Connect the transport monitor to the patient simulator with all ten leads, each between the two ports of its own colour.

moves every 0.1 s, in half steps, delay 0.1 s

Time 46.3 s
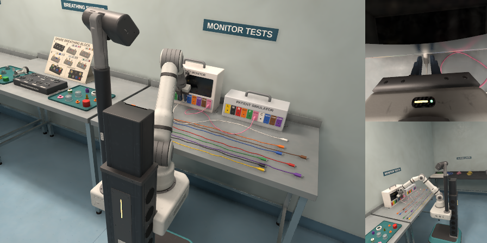C528 R512671646518591538591500458025e493580540

R496480493
R496462482500502500500
R513454464500510500500
R536458448500516500500
R562468439500524500500
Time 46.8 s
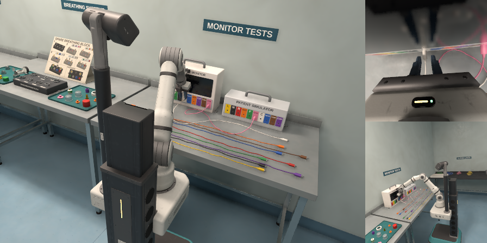C528 R512665642519591538589500455025e492576535

R582478437500528500500
R591486436500530500500
R593490438497530499500
R594494440497532499500
R597496443500532500500
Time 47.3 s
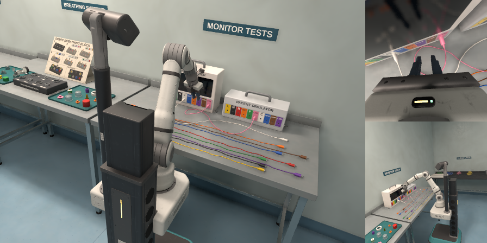C528 R533659625527591532575500434025e497570524

R597498443500530500500
R595500443499530498500
R595502443499530498500
R595502443500530500500
R597502443500530500500
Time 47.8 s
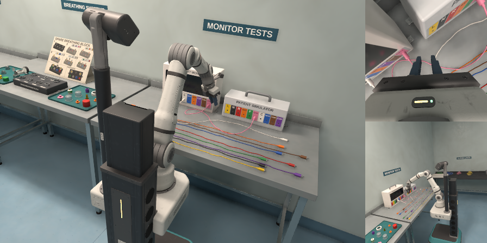C528 R560659610536591523553500415025e504569519

R596504445497530499500
R596506445497532499500
R596506447499532498500
R596506447500530500500
R596508447500530500500
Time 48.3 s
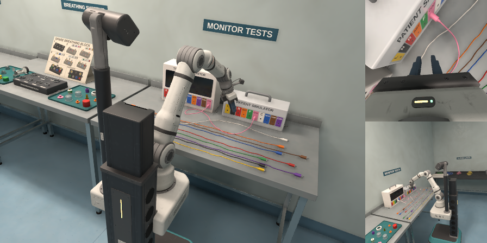C528 R586660595540591511527500404025e513571518

R596510445499530498500
R596510445499530498500
R596512445499530498500
R594514448499530498500
R594514448500530500500
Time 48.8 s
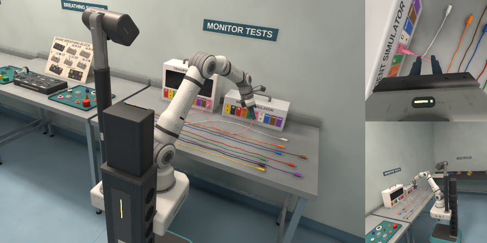C528 R613663580542591499499500400025e527577519

R594516448500530500500
R594520448499530498500
R591522451499530498500
R584526453499528498500
R575530458499526498500
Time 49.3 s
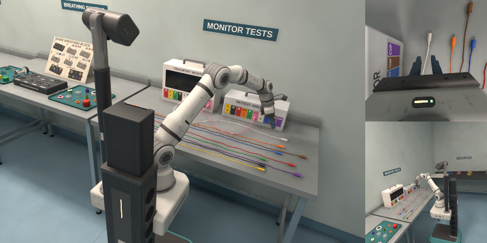C528 R638668566540591487470500405025e543588521

R553532470500520500500
R534530482500514500500
R516518491
R505506496499502498500
hold
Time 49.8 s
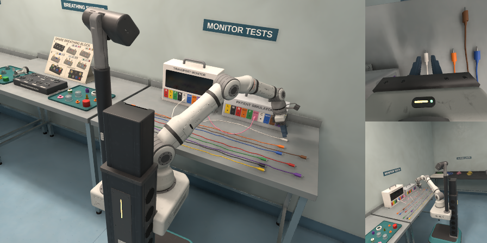C528 R651676559537591481455500411025e554599522

hold
R502514499
R503528497
R503532497500502500500
R502522499
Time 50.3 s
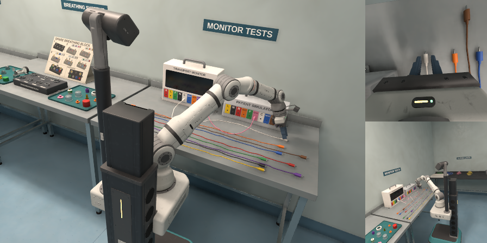C528 R652679558538591481455500411025e555600522

R500514500
R500508500
R500504500
R500502500500500500475
hold
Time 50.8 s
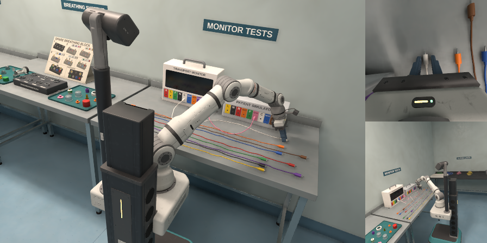C528 R652682558538591480454500411025e555601523

hold
hold
hold
hold
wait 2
R500492500500490500500
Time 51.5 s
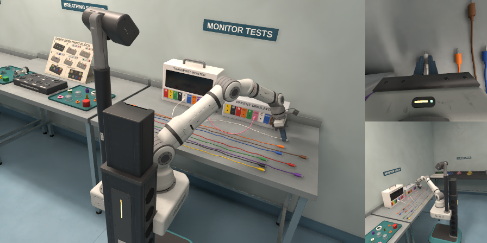C528 R652682559538591481454500411011e555601523

R498480501500478500500
R496466501500472500500
R493460504500468500500
R487460506501464502500
R482460508501464502500
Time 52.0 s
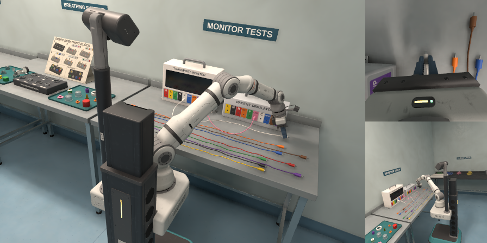C528 R651676559541590488473500404011e552596519

R478462509500464500500
R472466511500464500500
R466468511500466500500
R465472514501466502500
R461478517501464502500
